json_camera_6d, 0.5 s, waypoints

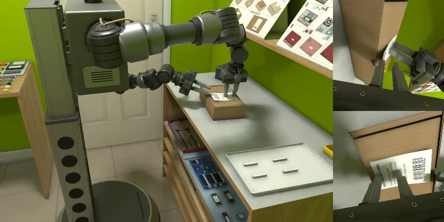R 296 -81 1269, -4 79 61, -99 7 -15, 32. L 190 -98 1268, 93 37 -3, 32 -84 -43, 18. Base. Camera 633, 1 -87 -49
{"right": {"position": [0.296, -0.081, 1.269], "rotation": [0.159, 0.605, -0.780, -0.987, 0.067, -0.149], "gripper": 0.032}, "left": {"position": [0.190, -0.098, 1.268], "rotation": [0.181, -0.389, 0.903, 0.325, -0.843, -0.428], "gripper": 0.018}, "base": [0.000, 0.000, 0.000]}

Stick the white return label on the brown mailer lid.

{"right": {"position": [0.247, -0.079, 1.260], "rotation": [0.158, 0.605, -0.781, -0.987, 0.066, -0.149], "gripper": 0.032}, "left": {"position": [0.147, -0.180, 1.358], "rotation": [0.341, -0.457, 0.822, 0.409, -0.715, -0.567], "gripper": 0.025}, "base": [0.000, 0.000, -0.001]}
